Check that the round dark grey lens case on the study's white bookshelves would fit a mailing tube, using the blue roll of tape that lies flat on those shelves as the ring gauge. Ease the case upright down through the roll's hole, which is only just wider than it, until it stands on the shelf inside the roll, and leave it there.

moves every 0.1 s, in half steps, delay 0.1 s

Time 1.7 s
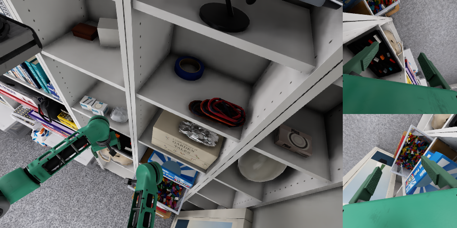C554 R503725296497600502473498596104e495651202 L450725340500600500411500455104e391650267

hold
B500504500
B499514500
B497528500
B496541500
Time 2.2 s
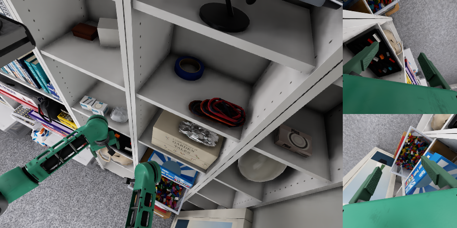C554 R500725298497600502473498596104e493651203 L447725341500600500411500455104e389650267

B495551500
B495557500
B495561500
B495562499
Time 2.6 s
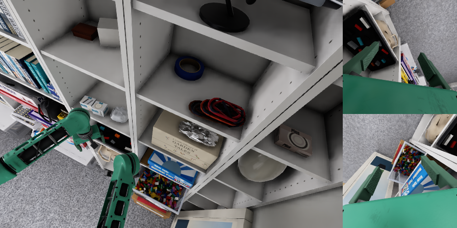C554 R478725305497600502473498596104e473651209 L425725348500600500411500455104e370650274

B495558499
B495550500
B496540500
B497528500
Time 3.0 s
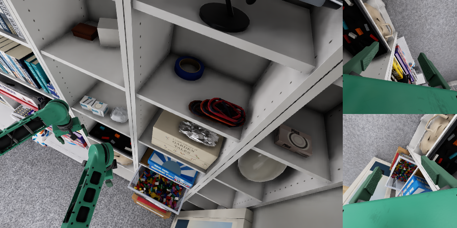C554 R455725313497600502473498596104e450651218 L402725357500600500411500455104e346650283

B499514500
hold
hold
hold
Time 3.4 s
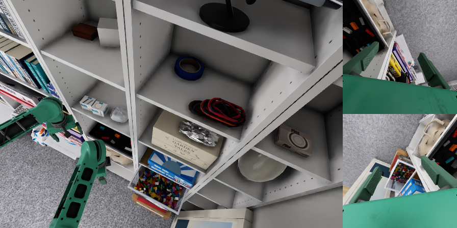C554 R450725315497600502473498596104e442651220 L398725358500600500411500455104e338650285

hold
hold
R502498500500498500500
R504482503503484494500
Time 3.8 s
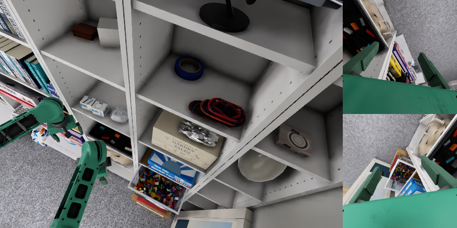C554 R450725315497600502473498596104e443651220 L398725358500600500411500455104e339650285

R509462506508468491500
R513442508508452485500
R516430511509440479500
R518418515510432475500
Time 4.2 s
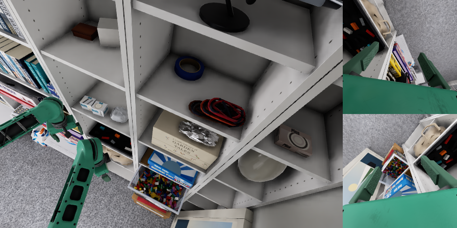C554 R452715316505600507447496585104e442650218 L398725358500600500411500455104e339650285

R520420513508432473500
R520418513505434470500
R520416513501434468500
R520416513499434467500
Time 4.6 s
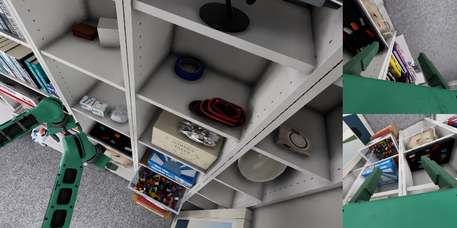C554 R456697319519596518413508548104e443648214 L398725358500600500411500455104e339650285

R520416513498436465500
R520414513496436463500
R520414513494438463500
R520410513490438460500
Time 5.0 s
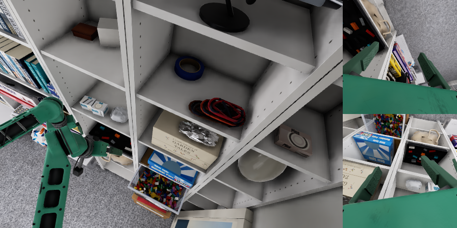C554 R461679322532590529406533503104e445647213 L398725358500600500411500455104e339650285

R520410513489440458500
R518410513487442455500
R518410513485444455500
R520406515483446453500
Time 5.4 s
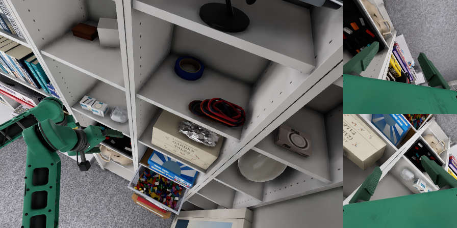C554 R465659325544581539429558461104e446647214 L398725358500600500411500455104e339650285

R520404515481448452500e500506526
R520406513478450450500e499508532
R520402513476452447500e499506534
R520400513476454447500e496502536
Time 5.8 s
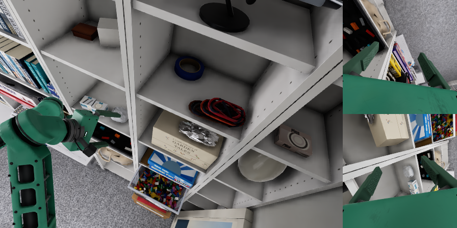C554 R469639328555569547474568431104e446648220 L398725358500600500411500455104e339651285

R520398513474456445500e496500538
R520398513472460445500e493500543
R520396513471462443500e492498549
R520392513471466441500e492496551
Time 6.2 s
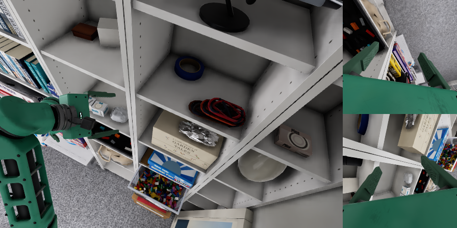C554 R473617331564555554523553419104e445648228 L398725358500600500411500455104e339651285

R520390513471468441500e491492555
R520396513472474445500e491490555
R518404511475478451500e492488551
R513424508482486463500e493490541
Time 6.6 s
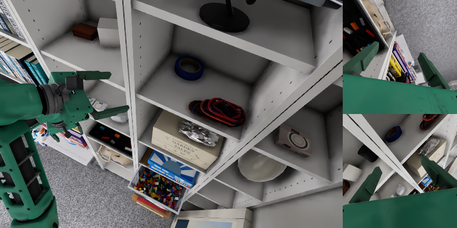C554 R478594333571538559556519420104e442647240 L398725358500600500411500455104e339651285

R509446506488492474500e495492530
R505466505493494483500e497496518
R506478503496496489500
R502490502
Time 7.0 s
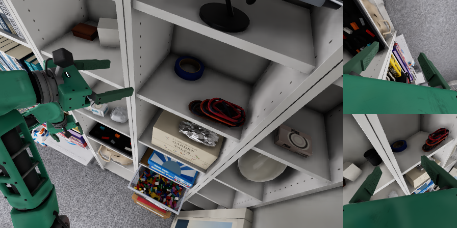C554 R480583335574530561563501423104e441645248 L398725358500600500411500455104e339650285

hold
R500500500
hold
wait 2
R489504516500508502479
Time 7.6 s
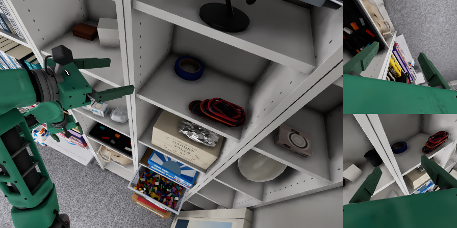C554 R480582335574530561564500423104e441644248 L398725358500600500411500455104e339650285

R480510535497516504500
R471512554495526505500
R465516565495532507500
R464516571497534508500
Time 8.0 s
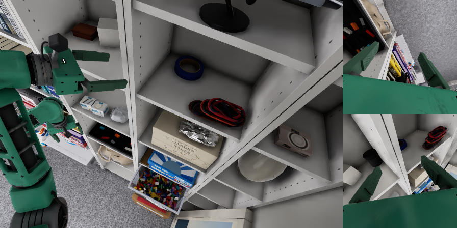C554 R475584343581533549552500414102e438642258 L398725358500600500411500455104e339650285

R467516578497532508500
R476516583497532508500
R490518589499530506500
R505518592499526504500
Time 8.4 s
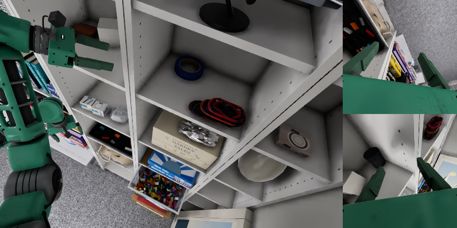C554 R469588360588539526528500404083e431631277 L398725358500600500411500455104e339650285

R515516594499524504500
R523516595499522504500
R529516594499518504500
R529518586499516504500
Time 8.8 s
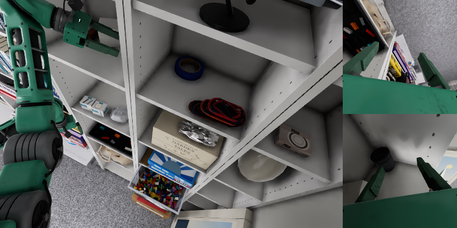C554 R473591380591541509510500401083e431617294 L398725358500600500411500455104e339650285

R522516575501512504500
R515514555501508504500
R510512540501504504500
R508510528501502504500
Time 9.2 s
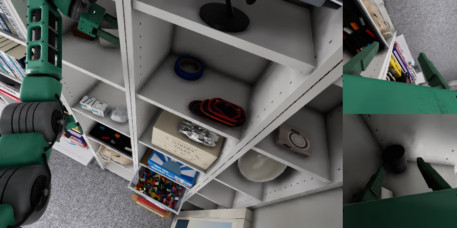C554 R477593394590543500500500400083e433601306 L398725358500600500411500455104e339650285

R505506517500502502500
R503504509
hold
hold
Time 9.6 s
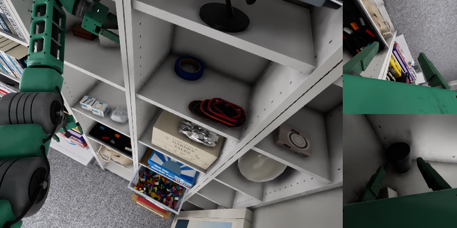C554 R478594397590544499499500400083e433595309 L398725358500600500411500455104e339650285

hold
R514504502
R528510501
R543512499
R545512499
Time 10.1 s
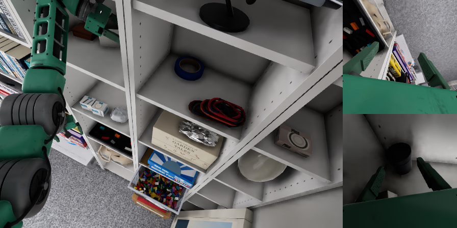C554 R481595398590544499499500400083e435596309 L398725358500600500411500455104e339650285

R544512501
R538510500
R526508500
R516506499
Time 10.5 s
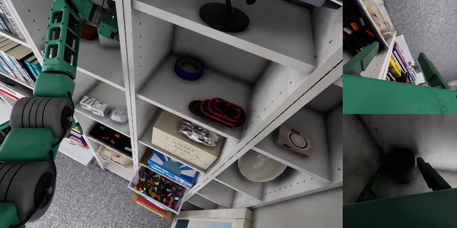C554 R490598398590544499499500400083e439598308 L398725358500600500411500455104e339650285

R508504499
hold
hold
R500500500500500500484
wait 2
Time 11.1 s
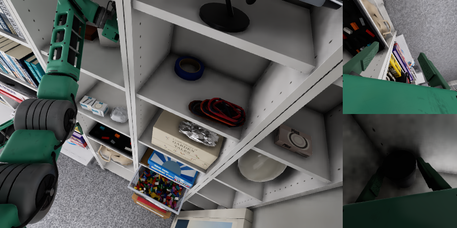C554 R492599398590544499499500400083e440599308 L398725358500600500411500455104e339650285

hold
hold
hold
hold
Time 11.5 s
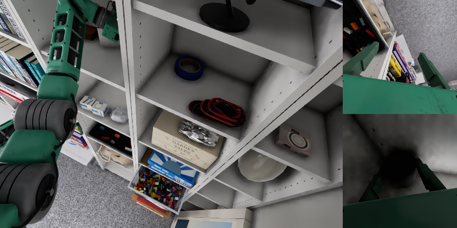C554 R492599398590544499499500400073e440599308 L398725358500600500411500455104e339650285

hold
R498498500500500500491
R498486502
R496472501
R494464501
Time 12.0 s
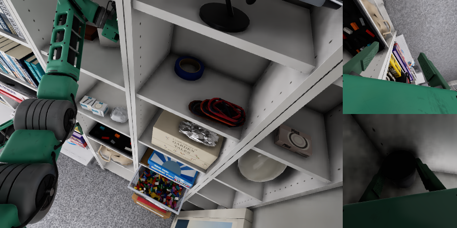C554 R492598398590545499499500400073e440599308 L398725358500600500411500455104e339651285

R492472501
R494482499
R498492500
hold
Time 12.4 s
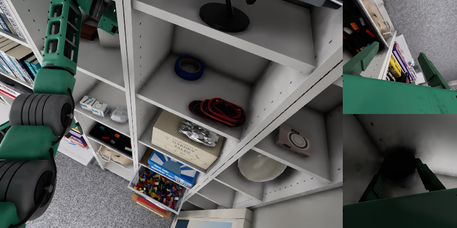C554 R491592398589545499499500400073e439595309 L398725358500600500411500455104e339650285

hold
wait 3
R480502487500492500500
R460504471500482500500
R443508454500472500500
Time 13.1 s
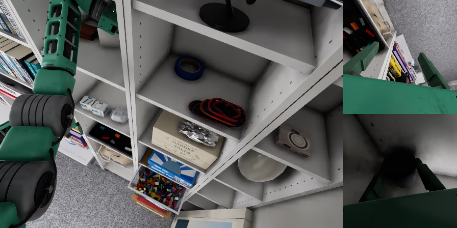C554 R489592397589545501501500400073e439598308 L398725359500600500411500455104e339650285

R441506442500466498500e479604432 Le500498500
R441504428500464498500e483600420
R446500420500466500500e487586417 Le500498500
R453498415500466500500
